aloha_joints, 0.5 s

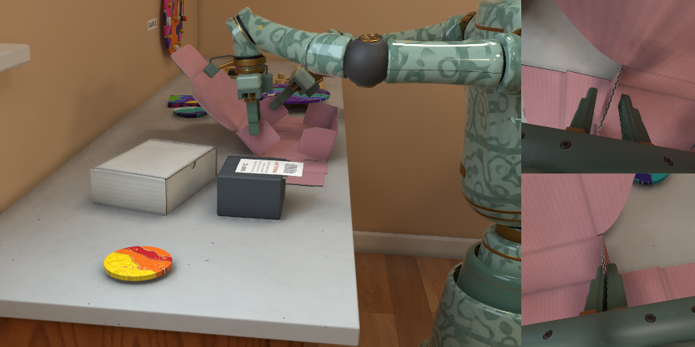R joints 84 35 -75 112 68 -105 106, 608 -133 921, 69 -1 -72, -1 -100 0, 2. L joints 100 9 -78 48 129 -128 84, 631 107 923, -11 1 -99, -1 -100 -1, 30. Torso joints 231. Base. Camera 490 1474 1285, 9 -94 -32, -99 -10 3
[1.749, 0.156, -1.361, 0.845, 2.260, -2.230, 1.469, 0.27, 1.474, 0.612, -1.311, 1.962, 1.195, -1.833, 1.845, 0.02, 0.231, 0.000, 0.000, 0.000]

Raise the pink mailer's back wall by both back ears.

[1.749, 0.152, -1.360, 0.836, 2.258, -2.230, 1.464, 0.00, 1.470, 0.611, -1.313, 1.958, 1.192, -1.827, 1.841, 0.00, 0.231, 0.000, 0.000, 0.000]
